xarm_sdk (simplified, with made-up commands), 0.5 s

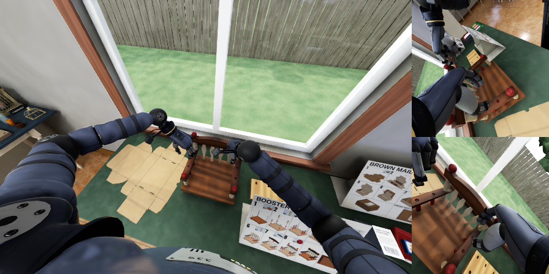R 504 -6 314, 0 0 -100, 96 28 0, 42, tips 15 19 124, 23 75 125, 6 76 126, -10 40 65, -21 39 60. L 472 217 301, 0 0 -100, 12 99 0, 42, tips 15 -18 124, 24 -75 125, 6 -76 125, -10 -40 66, -22 -40 60. Base. Head 14 49. Camera 126 20 878, 63 16 -76, 25 -97 0
right.set_servo_cartesian([504.2, -6.2, 313.9, -180.0, 0.1, 106.0])
right.set_gripper_position(369)
right.move_thumb(14.5, 18.9, 124.3)
right.move_index(23.4, 75.3, 125.3)
right.move_middle(6.4, 75.8, 125.7)
right.move_ring(-9.5, 40.3, 65.5)
right.move_little(-21.0, 38.9, 59.6)
left.set_servo_cartesian([471.8, 216.6, 300.6, 180.0, 0.1, 172.9])
left.set_gripper_position(372)
left.move_thumb(15.1, -18.3, 124.2)
left.move_index(23.8, -75.1, 125.3)
left.move_middle(5.9, -75.6, 125.3)
left.move_ring(-9.7, -40.2, 65.8)
left.move_little(-21.7, -39.6, 59.6)
base.move(0.0, 0.0, 0.0)
head.move(14.4, 49.3)

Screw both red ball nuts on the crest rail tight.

right.set_servo_cartesian([570.5, -32.9, 335.2, -179.9, -0.1, 127.8])
right.set_gripper_position(371)
right.move_thumb(14.6, 18.6, 124.3)
right.move_index(23.4, 75.4, 125.3)
right.move_middle(6.4, 75.8, 125.6)
right.move_ring(-9.6, 40.3, 65.6)
right.move_little(-20.7, 38.9, 59.6)
left.set_servo_cartesian([524.5, 214.0, 318.0, 180.0, -0.2, 194.1])
left.move_thumb(15.3, -18.1, 124.2)
left.move_index(23.8, -74.7, 125.2)
left.move_middle(5.9, -75.7, 125.3)
left.move_ring(-9.7, -40.1, 65.7)
left.move_little(-21.5, -39.6, 59.7)
head.move(14.5, 49.3)
